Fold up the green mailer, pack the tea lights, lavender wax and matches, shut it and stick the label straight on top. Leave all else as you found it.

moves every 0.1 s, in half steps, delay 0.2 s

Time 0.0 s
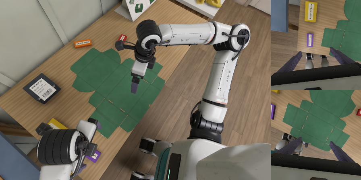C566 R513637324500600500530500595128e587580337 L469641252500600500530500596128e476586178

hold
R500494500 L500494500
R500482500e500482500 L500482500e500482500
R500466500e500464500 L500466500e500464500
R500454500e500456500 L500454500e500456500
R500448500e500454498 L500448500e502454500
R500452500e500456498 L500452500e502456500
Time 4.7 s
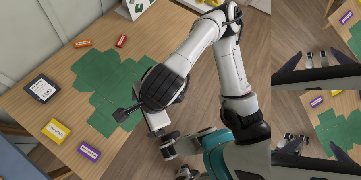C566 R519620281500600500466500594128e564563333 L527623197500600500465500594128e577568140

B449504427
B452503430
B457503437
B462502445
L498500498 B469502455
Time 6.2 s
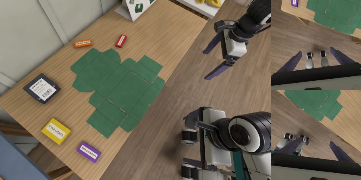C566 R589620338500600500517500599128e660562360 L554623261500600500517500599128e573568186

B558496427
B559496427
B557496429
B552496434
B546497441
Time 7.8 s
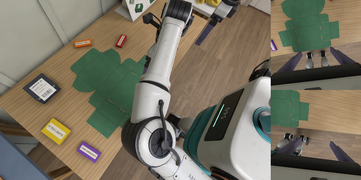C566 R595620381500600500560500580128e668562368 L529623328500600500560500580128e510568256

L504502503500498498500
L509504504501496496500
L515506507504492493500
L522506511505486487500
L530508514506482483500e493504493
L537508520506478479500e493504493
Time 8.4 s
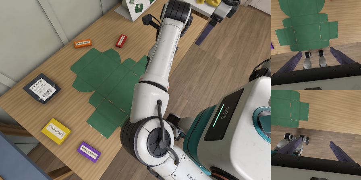C566 R595620381500600500560500580128e668562368 L531624329504600502556496583128e510569256

L543508521507472475500e491508494
L548506524506468471500e489514496
L554502527503464464500e487516495
L559496530502458460500e485516493
L561490533499452455500e486518491
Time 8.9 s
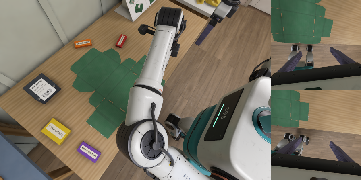C566 R595620381500600500560500580128e668562368 L543626335526596511530481593128e508571255

L562482537496450450500e486520491
L559474541493446445500e484522491
L552466543488442438500e480524488
L546458546481440433500e482524488
L535450550476438428500e482526488
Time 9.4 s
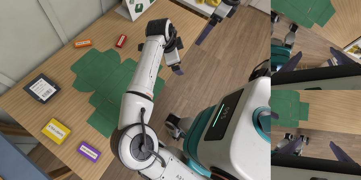C566 R595620381500600500560500580128e668562368 L559621345558577528474485595128e504576253

L522448553470436425500
L505444558463434419500
L486444560459436412500
L467452561455436407500
L445460560452436405500
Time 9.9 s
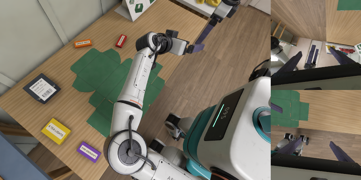C566 R595620381500600500560500580128e668562368 L565606361575535556435554553128e498585250

L427474559449438400500
L409492555448440396500
L396512548448440392500
L384534538448440392500
L380558527449440390500
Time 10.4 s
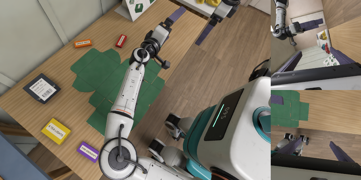C566 R595620381500600500560500580128e668562368 L546600376555508583495600493128e495591246

L377580512451440390500
L382604497453440390500e490532480
L390622480454436393500e491534482
L401632464456434395500e491530482
L406630450459428400500e493522482
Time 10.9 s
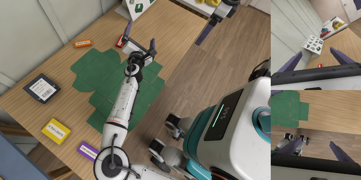C566 R595620381500600500560500580128e668563368 L514621379511518598590540482128e492600241

L409616443462422405500e497514493
L414594440467418410500e500510500
L427572436470418414500e501502504
L449564430472420417500
L473558431476424418500
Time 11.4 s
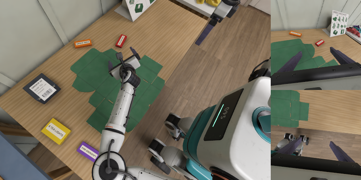C566 R595620381500600500560500580128e668563368 L489652365479557580575457550128e490606237

L494546440484432419500
L506534450489438424500e498510489
L515524458490444429500
L522512464491452433500
L525506468490458437500
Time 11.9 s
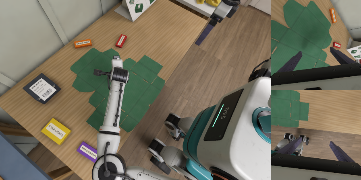C566 R595620381500600500560500580128e668563368 L485665348490583555486444582128e490609236

L526500473491462443500
L527496479492466449500
L524492480491472455500
L522488484491478462500
L519490487494482468500
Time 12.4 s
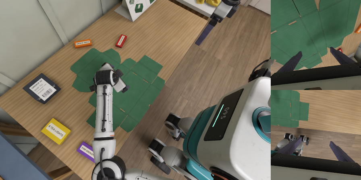C566 R595620381500600500560500580128e668563368 L492666341518585549432475569128e490614234

L514490491495484474500
L509492494496488481500
L507494497497494485500
L505496497
L502498498
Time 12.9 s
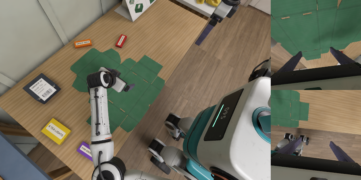C566 R595620381500600500560500580128e668563368 L496663338533581548419498559128e490615232

L500500500500498500500
hold
L500502500500500500500
L500500500
R498502498498502502500
R497504493495504503500
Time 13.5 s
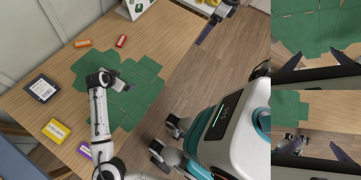C566 R595620381500600500560500580128e668563368 L496662338534581548418500558128e490616232

R496506489493506505500e508504500
R493508484488510508500e513506498
R490508480484514511500e516510499
R487510473481516514500e520518500
R482510468476520518500e524524501
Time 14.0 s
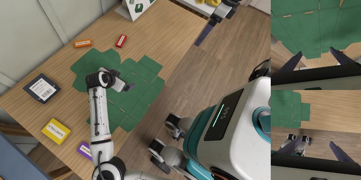C566 R594621378496600494564507576128e670564368 L496662338534581548419500558128e490616232

R477508461470522518500e524526503
R472504458465526520500e524530503
R467498452461530521500e524534503
R459490449455530521500e524540505
R453480448449532520500e521542506
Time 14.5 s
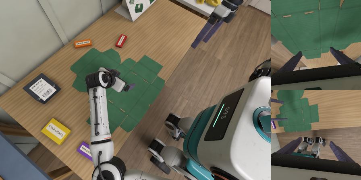C566 R588623369477593473574535557128e676570368 L497662338534581548419500558128e490616232

R451472449443534519500e521548506
R447460450437534520500e519554508
R444450454431534517500e514558511
R443440460424534513500e508560512
R442432466418530510500e504562513
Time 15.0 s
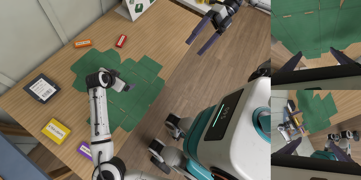C566 R575617355447564444575566505128e682582369 L497662338534581548419500558128e490616232

R442428474413526505500e493564517
R442428486409522498500e486562520
R442430492404518491500
R439438498401512484500e471556521 Le498500500
R436452501400506478500e463556523
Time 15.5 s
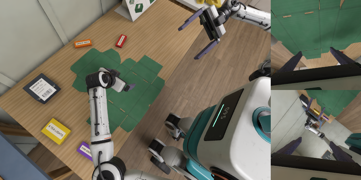C566 R559599347427509433563546437128e682599374 L496662338534581548419500558128e490616232

R431468496402498472500e452548525
R426488491402492462500e448540524
R417506487399490453500e440530525
R408528500401494443500e436520522
R403548523409502437500e443516517
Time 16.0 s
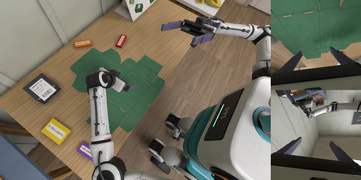C566 R541587346421470447561460432128e670613380 L497662338534581548419500558128e490616232

R411566547417510434500e455514511
R423582556424514434500e462510509
R437598549428514432500e464508507
R452608525431510429500e460508506
R467616491433502427500e454506507
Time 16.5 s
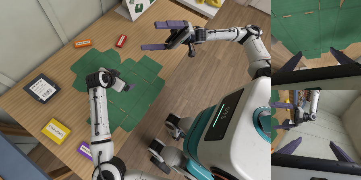C566 R517602352405486472516401496128e655617385 L497662338534581548419500558128e490616232

R482612460439498427500e446506505 Le498494500
R497604434448494426500
R515592417455490428500
R531582408463488429500
R546568405469486431500
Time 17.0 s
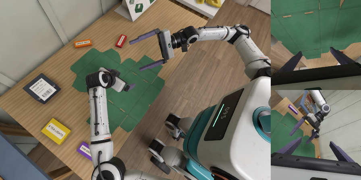C566 R509632347412534468453428552128e641619386 L496662338534581548419500558128e490615232

R559554408475484432500
R568544416483484433500
R573536423493484435500
R570534435506486440500e427466487
R556536456520488449500
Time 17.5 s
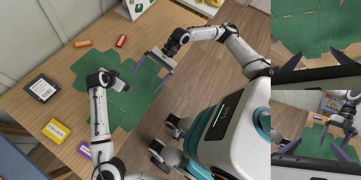C566 R522649322452568444418488556128e623617386 L497662338534581548419500558128e490615232

R535536477530492461500
R518536493536498473500
R507532507540500484500
R499524514539502489500
R496518520536502493500e455458472
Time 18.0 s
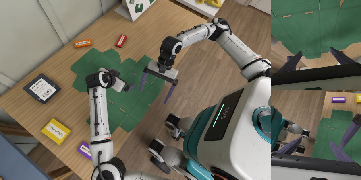C566 R535659311491590457415516551128e604608380 L496662338534581548419500558128e490615232

R496514522534502495500
R496508520529504498500
R494504517525504499500
R495502515520502500500
R496502511516502501500
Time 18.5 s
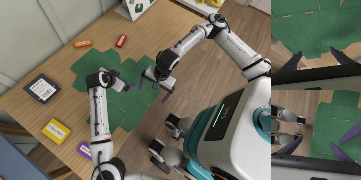C566 R534664316497599489418504556128e592599374 L496662338534581548419500558128e490615232

R498502508510502500500
hold
R498498502
R500498500500500500500
R500500500
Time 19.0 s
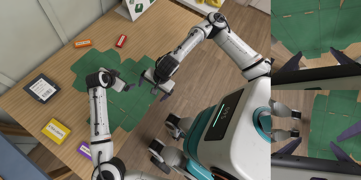C566 R533664319497600502419497558128e589596371 L497662338534581548419500558128e490615232

hold
R502504500502500500492 L500502500500500500460
R504514503504500503500 L500508500500500500460
R509528508505500507500 L500516500500500500460
R513544515506500509500e516512513 L500526500500500500460
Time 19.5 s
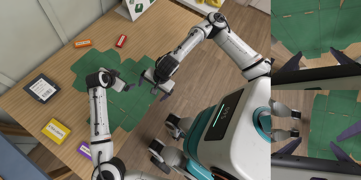C566 R533664319497600502419496558128e589596370 L497662338534581548419500558128e490615232

R515552517508500512500e519514516 L500532500500500500460
R517554518508500512500 L500532500500500500460
R515550515508500510500 L500532500500500500460
R512538513507500507500 L500532500500500500460
R507524507505500505500 L500532500500500500460
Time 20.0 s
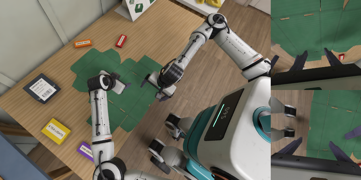C566 R537676322488599509420485557120e593600374 L496669338534581548419500558065e490618232

R504510503 L500532500500500500475
R502504500 L500532500
L500530500
R500500500 L500530500
L500526500
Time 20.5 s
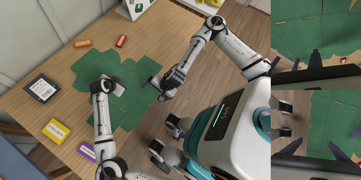C566 R539682324484598513420479557120e594602375 L496678338534581548419500558000e491622232

L500524500
L500522500
L502518498
L507518495
L514518491
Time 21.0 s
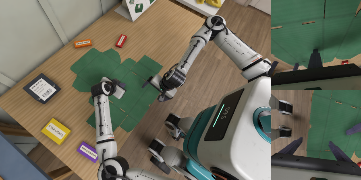C566 R539682324484598513420479557120e594602375 L496684338535580548419500558000e492626233

L524520482
L529520479496502499500
L526520481
L522520484
hold
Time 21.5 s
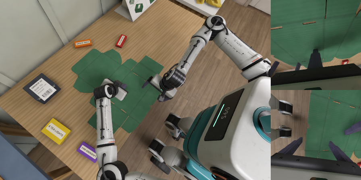C566 R539682324484598513420479557120e594602375 L499684336533580550418498558000e492626229

hold
hold
R498504502 L507522493498500500500e500504500
R497508505 L507524495500500500500e499502496
R494516507 Le500504498
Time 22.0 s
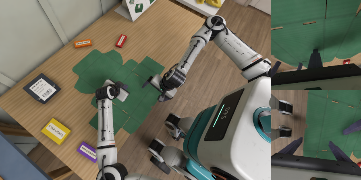C566 R539682324484598513420479557120e594602375 L500684335533580550418498558000e491626228

R492520511
R487514512
R485502511500500502500
R484486511505500507500
R486474509507502514500
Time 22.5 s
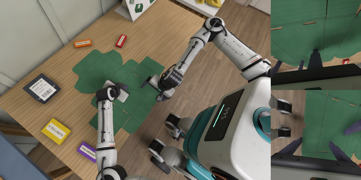C566 R538685326485598512420480557121e594605375 L500684335532579552418496557000e491626226

R487466505511502518500
R486462507513500519500
R484458507512500521500e500468498
R482456509514502521500e500470500
R474458515e502476500
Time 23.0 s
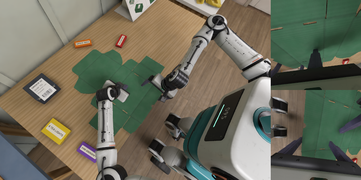C566 R537680326476595518422470555121e595601375 L500684335532579552418496557000e491626226

R463464521501502504500
R453480529493502493500
R451500533487502483500
R450506537482502478500 L512526492
R452506535480502476500 L512528490
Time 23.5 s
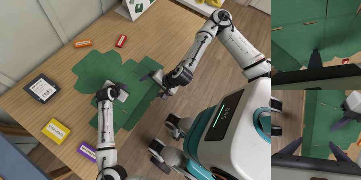C566 R532671329473594521423466554121e595596375 L500684335532579552418496557000e491626226

R452502533484502478500
R452502535486502481500
R450504535490500490500
R450506537496500497500
R454514534e479502482
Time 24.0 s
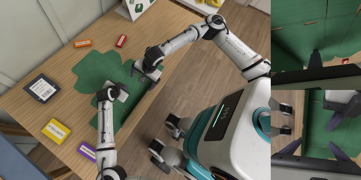C566 R521672338496600504419495558120e589599371 L500684335532579552418495557000e491626226

R462522529
R471520521
R481520514
R483518513
R483520513
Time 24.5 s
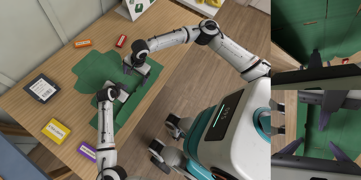C566 R511675344499600501418499558121e583602366 L500684335532579552418495557000e491626226

R483520513 L514528491
R483522513
R483524515
R483524515
R483524515
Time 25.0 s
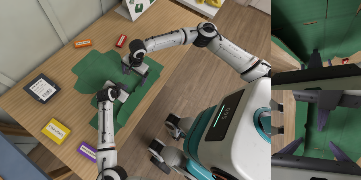C566 R510677345501600500418501557121e582604365 L500684335531579553418495557000e491626226

R483524513
hold
hold
hold
R485518511
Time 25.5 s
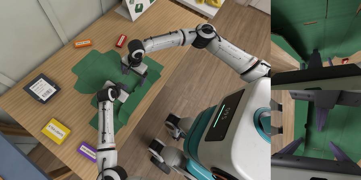C566 R510679345502600499418502557121e581604364 L500684335531579553418494557000e491626226

hold
hold
hold
hold
hold
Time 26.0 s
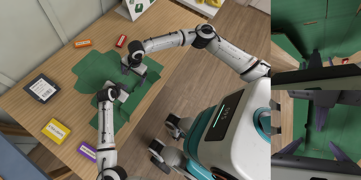C566 R509680346501600500418501557121e581605364 L500684335531579553418495557000e491626226

R490506508
R493500507
R497492504
R504480499
R514468491
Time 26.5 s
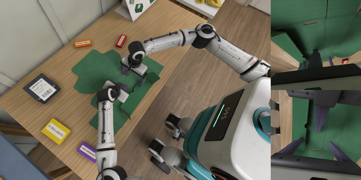C566 R509680346499600501418499558120e581605364 L500684335531579553418495557000e491626226

R526462483
R536464475
R545476468
R550488465498500498460e519486516
R548506465492500488460e511496508 L512526492
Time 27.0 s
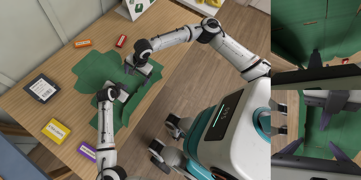C566 R514672342497600502419496558120e586600369 L500684335532579552418495557000e491626226

R545522468487500481460 L509524494
R543538470484500476460 L507518495
R540542471482500476460 L505514497
R531534478484500480460 L502510498
R521524486489500485460
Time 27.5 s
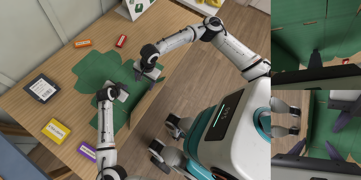C566 R527674333509599495419510558078e588602371 L500684335532579552418496557000e491626226

R509512494496500491462 L500508500
hold
R500502500
R500502500500502500500
hold
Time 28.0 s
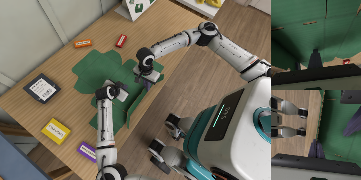C566 R532679330520597486421524556002e587606369 L500684335533580550418498558000e491626227

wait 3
R500504500
hold
hold
L500500500500500500540
L500490498500500500540
L500470500500500500540
L500456500500500502540
L500462500500500500540
L498474500498500498540
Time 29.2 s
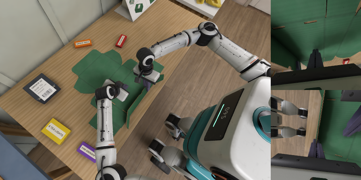C566 R532679330520597486421524556002e587606370 L500681335533580550418498558013e491624227

L489484494499496494527
R502500500498502502500 L481488484500492488500
R502496502495502503500 L465486472500486480500
R502492502493500503500 L456480467501482474500
R500490502493500503500 L451480461500480471500
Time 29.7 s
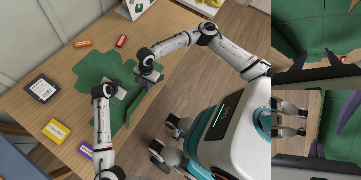C566 R532679330519597486421524556002e587606370 L498674333535579551417501555080e490622225

R500488500493500505500 L451480461500480471500
R502488500493500505500 L451476461499480473500
R502488502493500505500 L445474460497480477500
R502488502493500505500 L439472457492480478500
R502488502493500505500 L436468454489482482500e493472493
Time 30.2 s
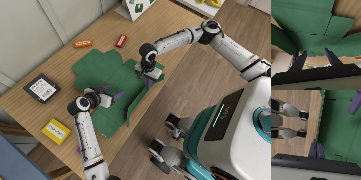C566 R532677330516597481420524555002e591606373 L485668323544568558411524539080e489623217

R502488502493500505500 L432464454487484485500
R502486502491500504500 L426462450484484489500
R502486502491500506500 L428468451482484490500
R504488503493500505500 L436480454482484490500
R502492502493500503500 L452518464484484491500
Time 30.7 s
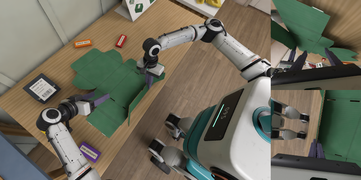C566 R533673331512596475419524554002e595606375 L466659310545567559412542520080e488617216

L471552474487486491500
R500500500 L485562483491490492500
L496550491495494495500
L507534507496496497500
L516520522
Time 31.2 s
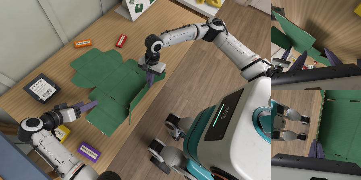C566 R533671331510595471419524553002e597607377 L455665301544570556415552502080e488615222

L527516538
L535518548
L540520555502502502500e502508509
L540518557
L538512557502502502500
